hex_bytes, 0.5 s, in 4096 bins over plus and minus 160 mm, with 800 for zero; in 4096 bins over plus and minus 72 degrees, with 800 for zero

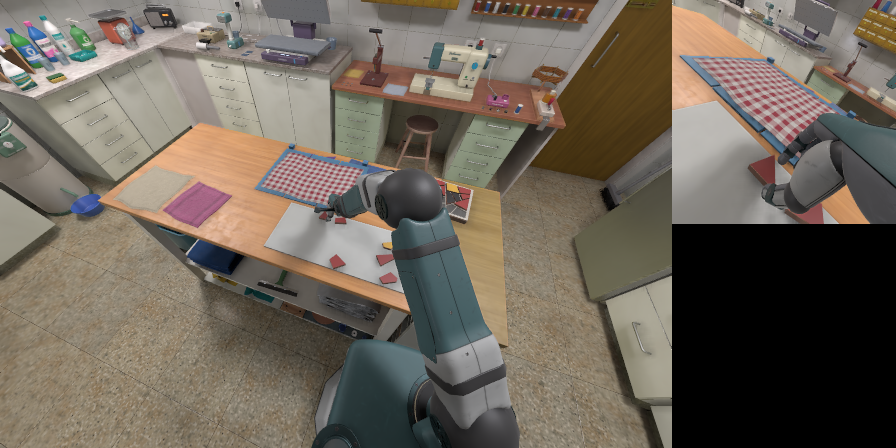R -31 735 599, -30 95 4, 5 -2 100, 18, tips 15 24 124, 15 70 126, 7 43 74. Base. Head 19 53. Camera 772, 0 80 60, 100 0 0

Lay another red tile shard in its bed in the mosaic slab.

80285089782E74E726D18800800800800800800800800800800800800800800
